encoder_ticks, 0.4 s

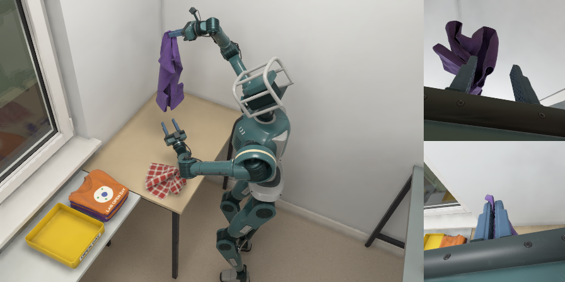R joints 125 47 -63 93 -116 97 45, 507 -287 709, 92 -11 -38, -14 -99 -4, 5. L joints 71 -4 -124 69 -70 -67 -25, 509 -195 225, 55 -72 43, 79 61 0, 52. Torso joints 451. Base. Camera 191 1342 1649, 3 -71 -70, -99 -12 7
3471,2581,1327,3101,724,3147,2559,5,2860,1999,637,2829,1255,1283,1767,52,451,0,0,2048

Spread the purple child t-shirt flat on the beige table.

3472,2580,1327,3100,724,3147,2559,6,2840,1951,672,2728,1213,1325,1819,49,450,0,0,2048
